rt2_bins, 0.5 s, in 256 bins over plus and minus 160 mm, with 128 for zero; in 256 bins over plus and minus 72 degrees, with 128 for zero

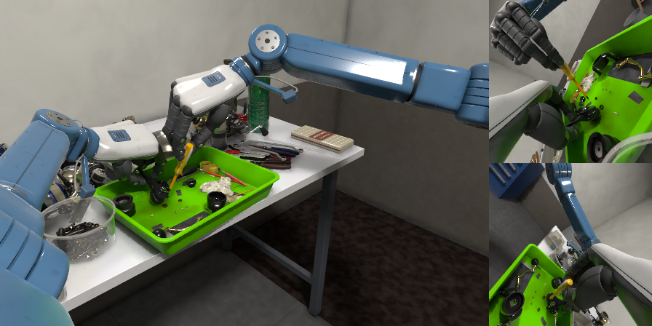R 841 -208 156, 36 22 -91, 4 97 25, 0, tips 21 52 176, 33 80 178, 8 65 173, -14 61 80, -31 59 72. L 961 -173 52, 39 -37 -85, 19 93 -32, 0, tips 22 -52 175, 24 -83 176, 7 -62 103, -14 -58 92, -30 -56 83. Camera 205 203 492, 66 -61 -44, -68 -74 0

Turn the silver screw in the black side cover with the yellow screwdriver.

0 128 128 128 128 128 128 255 128 128 128 128 128 128 128 128 128 128 128 128 128 128 128 130 125 128 128 128 128 237 127 139 131 126 118 131 128 129 133 128 129 132 127 129 131
